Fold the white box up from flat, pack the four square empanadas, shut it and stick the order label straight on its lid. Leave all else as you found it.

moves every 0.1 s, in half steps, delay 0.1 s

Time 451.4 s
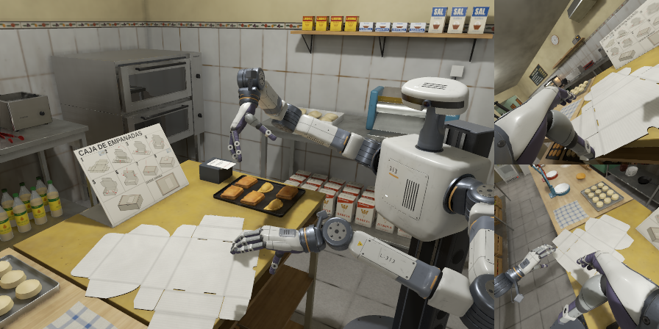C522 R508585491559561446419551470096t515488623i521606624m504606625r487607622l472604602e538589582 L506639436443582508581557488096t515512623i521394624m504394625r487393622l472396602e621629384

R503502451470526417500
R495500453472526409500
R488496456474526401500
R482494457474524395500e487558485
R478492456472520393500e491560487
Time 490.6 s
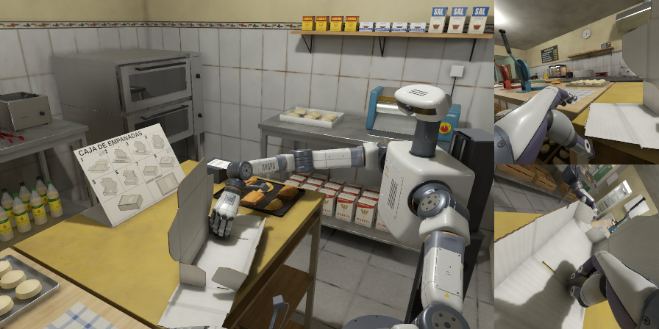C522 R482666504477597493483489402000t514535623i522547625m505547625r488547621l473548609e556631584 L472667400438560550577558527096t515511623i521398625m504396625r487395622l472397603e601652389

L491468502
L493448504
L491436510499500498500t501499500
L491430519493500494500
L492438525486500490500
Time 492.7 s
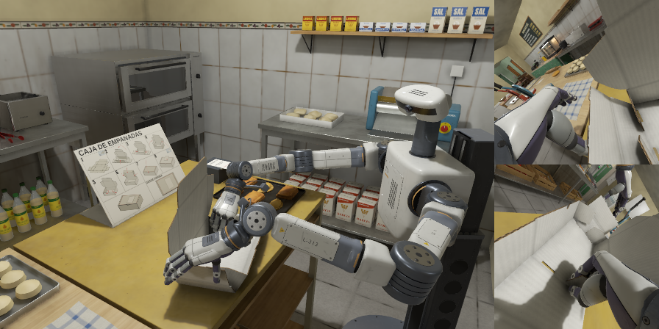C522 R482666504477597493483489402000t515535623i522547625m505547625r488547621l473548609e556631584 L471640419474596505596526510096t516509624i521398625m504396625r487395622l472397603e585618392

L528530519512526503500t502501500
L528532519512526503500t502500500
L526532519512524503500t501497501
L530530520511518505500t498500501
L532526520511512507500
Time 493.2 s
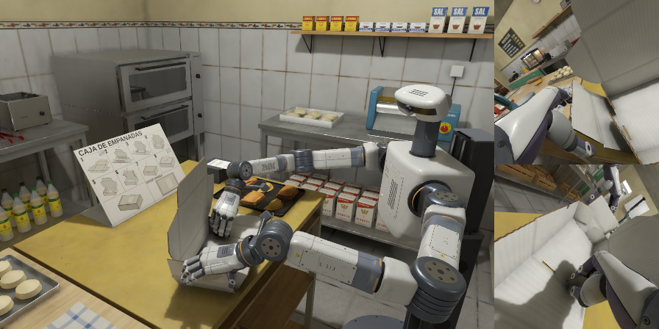C522 R482666504477597493483489402000t515535623i522547625m505547625r488547621l473548609e556631584 L480647425473594521595530491096t517508623i521397625m504396625r487395622l472397603e594622386

L539520518507498512500t498502500
L545516517506486518500t499501500i501498500
L550514524506482520500
L546514530504480519500
L533510543501472515500
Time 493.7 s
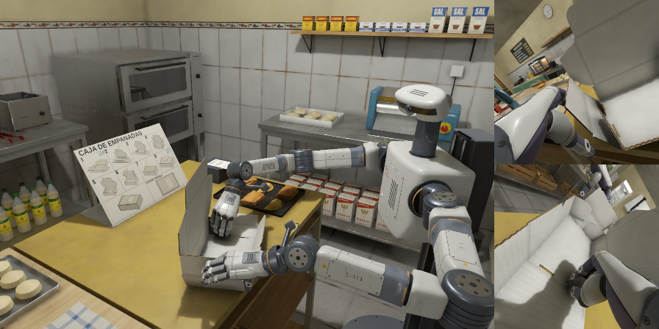C522 R483666504477597494483490402000t514534623i522546624m505547625r488547622l473549609e556631584 L492649429458587524590543501096t515511624i520394624m504396625r487395622l472397603e609624380

L516506555500470510500
L489500555497484505500i502502501e462508514
L467500554490504498500i503502501e448498519
Rt506531488i497488494m500493497 L454504553483516492500e441498523
L450506554480524491500i504503501
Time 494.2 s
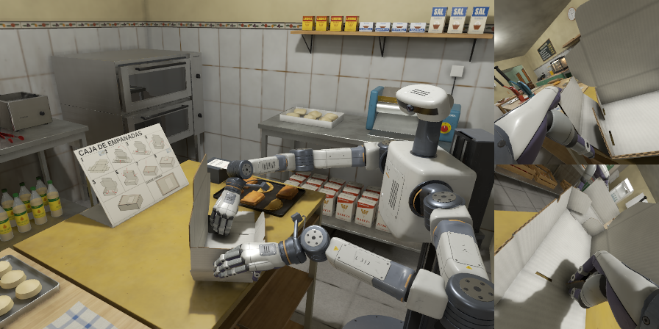C522 R482666506476597496482491402000t510529624i521542623m505543623r488545620l473549609e556631584 L493648436449584519586548515096t515510624i519394624m504396625r487395622l472397603e604625382

L454508557475534486500
L460502531469538482500i503502501
L470502522468540480500
L476508523466538480500t502497501
L483516527460540476500
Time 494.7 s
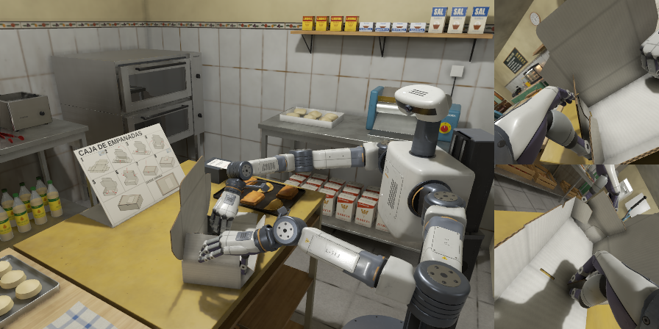C522 R482666505476597495482490402000t510531624i521543623m507543623r488544620l473549609e556631584 L485648445469594511591533474096t514512623i520397625m504396625r487395622l472397603e590621389

L490518524456540477500i504501500
L494516515471526485500t500496501i502501500m500501500r500506500l500504502
L496514507488512491500t499492502i502503501m500502500
Lt498494502i504501501m500501500
Lt498496501
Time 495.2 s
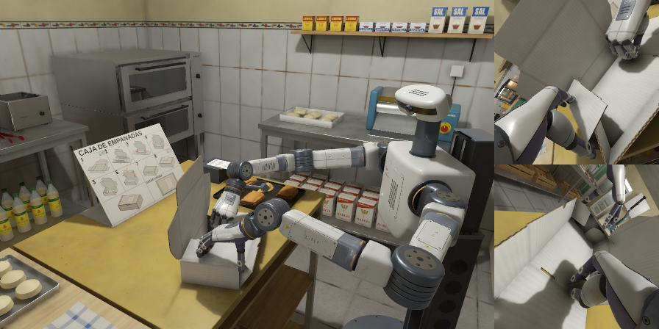C522 R482666505476597494482490402000t510531624i521544623m507543623r488544620l473549609e556631584 L484649447478597496586518453096t517512623i516397625m503396625r487400622l472401605e583618393

L498516501499502496500t498498500i505500500m501500500
L502506490509498498500
L511494478520492501500t499499500
L520492466530490505500t499496501i503504501m500504500r500503500l500502501
L528500459532492512500t500501500i501501501m499500500r500494500l500496498
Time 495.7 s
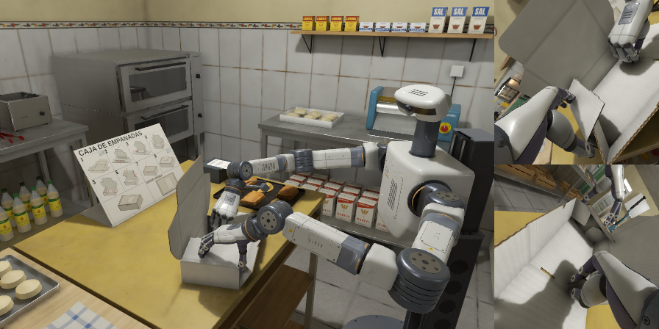C522 R482666505477597494482490402000t510531624i521544623m507543624r488544620l473549609e556631584 L487647446476597505588524458096t515510623i520396624m504396625r487401622l472401605e590620388

L532510462531490516500t500501500m500499500
L535512467531486516500
L535516475527478517500
L534518486521468515500
L524514502514462510500
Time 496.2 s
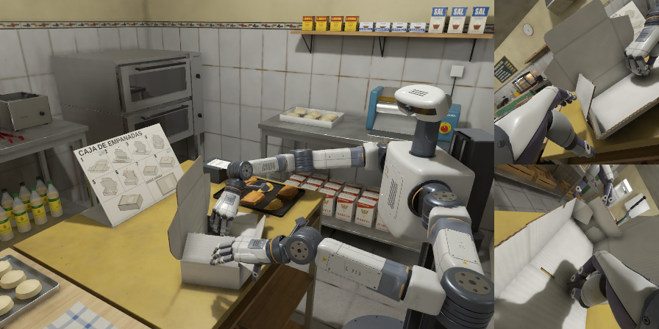C522 R482666505476597494482490402000t510531624i521544623m507543624r488544620l473549609e556631584 L496649438459588525587546481096t515511623i521396625m504396625r487395622l472397603e609623380

L512510511509458506500
L503506515505454505500
L500506516505454505500
L492504517503460505500e455510516
L480504514502470500500
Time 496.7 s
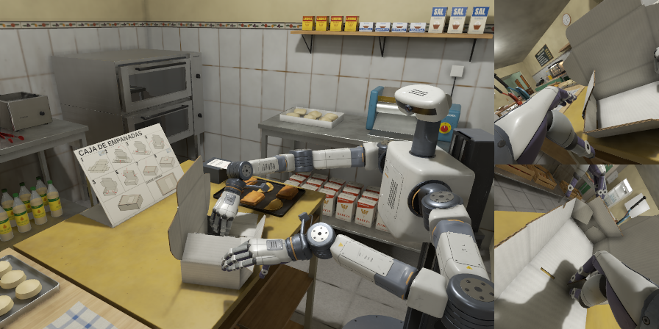C522 R482666505477597494482490402000t510531624i521544623m507543624r488544620l473549609e556631584 L500650441445583512583552518096t515511623i521396625m504396625r487395622l472397603e604627381

L464502512501486496500
L453500509502502490500
L448498510499512485500
L450496513497516485500
L460498511497516487500
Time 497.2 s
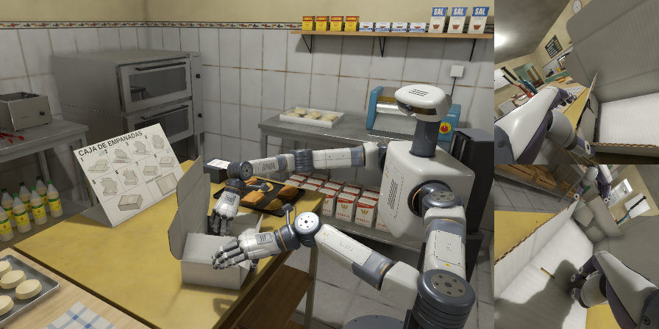C522 R482666505476597494482490402000t510531624i521544623m507543624r488544620l473549609e556631584 L490649445451586510586546521096t515512623i521396625m504396625r487395622l472397603e593626387

L474500506498510493500t501498501
L485502503499504498500
Lt502495502
hold
Lt503494502
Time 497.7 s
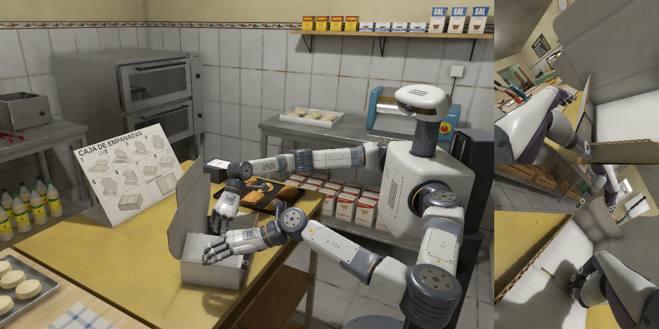C522 R482666505476597494482490402000t510531624i521544623m507543624r488544620l473549609e556631584 L487648446456589512589543515096t513513623i521396625m504396625r487395622l472397603e591626388

hold
L494504499500502500500t503495502
L495502505492516498500
L493502513484530498500t503495502
L492502517481538493500
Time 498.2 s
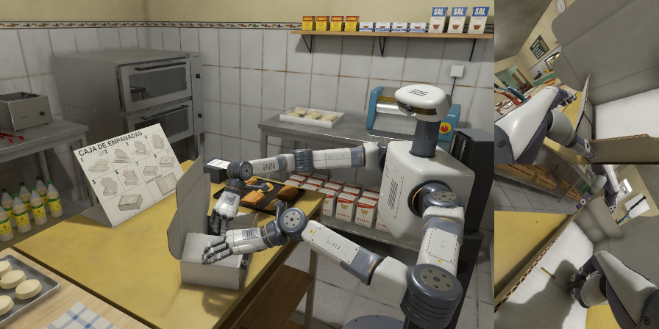C522 R482666505476597494482490402000t510531624i521544623m507543624r488544620l473549609e556631584 L487648447457589512590543506096t515510624i521396625m504396625r487395622l472397603e591625388

L490506516480538487500
L489508514477534482500
L490512514474532479500i502500500
Re502514499 L492514515471530477500e463474526
L493516513468528478500t499498500i503500500
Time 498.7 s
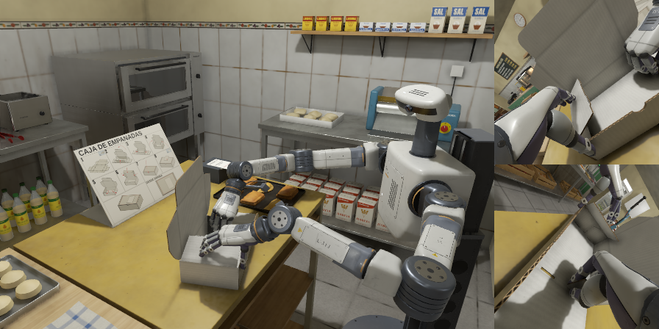C522 R482666505476597494482490402000t510531624i521544623m507543624r488544620l473549609e556631584 L486649450472596504591528470096t518509624i519396625m504396625r487395622l472397603e585620392

L494514509477518484500t498499500i504500500
Lt497499500
Lt497499500i504499500
Lt497499500
L496510499499502494500t497497501i502503500m500505500r500504500l500503502
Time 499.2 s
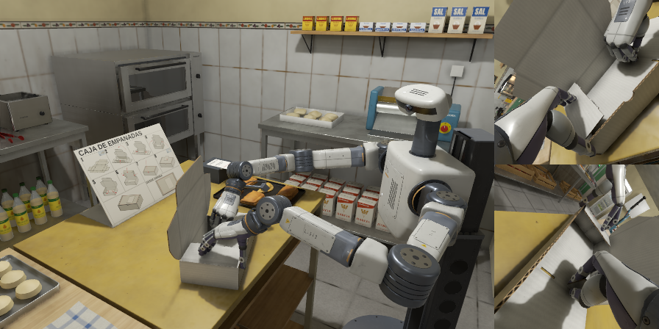C522 R482666505476597494482490402000t510531624i521544623m507543624r488544620l473549609e556631584 L486650451479598494589517458096t517509624i520397625m504395625r487395622l472397603e582618394

L492504500496504481500t498498501
L487496503492506465500i500507500r500504500
L484496500491518467500i500508501m500506501r500505500l500502501
L482502496492532482500i500508501m500506501l500502501
L479510487496546501500i500508501m500506500r500505500l500502501
